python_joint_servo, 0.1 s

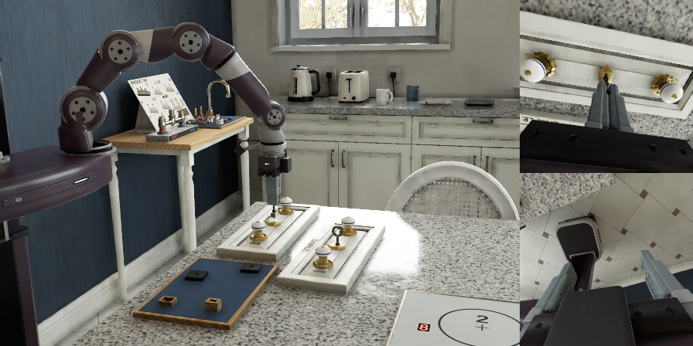R joints 30 -4 12 126 0 46 -30, 289 -318 286, 0 0 -100, 0 -100 0, 94. L joints 41 36 36 69 -1 39 -31, 400 490 89, -1 1 -100, -17 99 1, 4. Torso joints 786. Base. Camera 1188 -900 551, -50 84 -24, 86 50 -3
right.servo_j([0.520, -0.077, 0.203, 2.205, 0.000, 0.811, -0.520])
right.gripper.move(0.094)
left.servo_j([0.722, 0.637, 0.629, 1.196, -0.014, 0.681, -0.539])
left.gripper.move(0.004)
torso.move(0.786)
base.move(0.000, 0.000, 0.000)

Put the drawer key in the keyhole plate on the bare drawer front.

left.servo_j([0.720, 0.648, 0.629, 1.190, -0.014, 0.676, -0.537])
left.gripper.move(0.000)
base.move(0.000, 0.000, -0.001)
